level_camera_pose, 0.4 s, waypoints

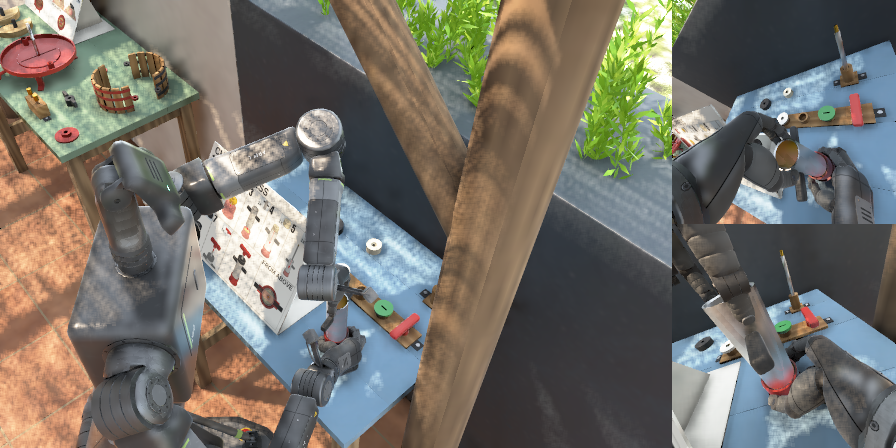R 27 1323 852, -24 58 78, 96 1 28, 52, tips 15 15 124, 23 82 125, 6 82 125, -10 42 56, -22 41 51. L 26 1187 857, 0 100 1, -25 0 -97, 43, tips 14 -16 125, 24 -75 126, 6 -74 126, -10 -40 66, -21 -39 59. Base. Camera 1352, 2 74 68, 100 -2 0
R507831463476558578596501528052t500500500i500500500m500500500r500500500l500500500 L506797464500600501475500403043t500500500i500500500m500500500r500500500l500500500 B500500500

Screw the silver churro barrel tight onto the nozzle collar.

R507831463476558578596501528037t503535490i499482497m500481495r500499501 L506797464499600501490501401026t502479496i499510499m500507498r500500497l500500498
